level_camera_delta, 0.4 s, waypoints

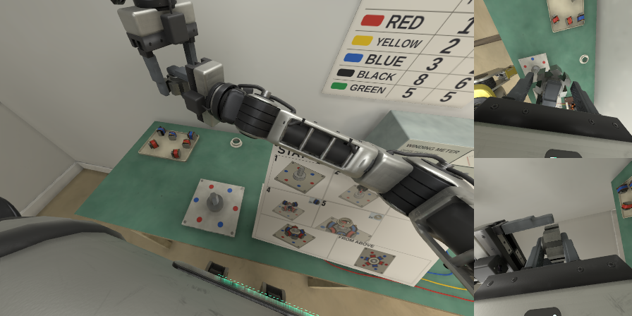R -131 163 350, -79 0 62, 0 100 1, 32. L -126 163 348, 1 100 1, 62 -2 79, 74. Base. Head 18 51. Camera 1302, 0 78 63, 100 0 0

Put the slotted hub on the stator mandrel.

R500500499500500500490 L500499500500500500459 B500500500 E500498
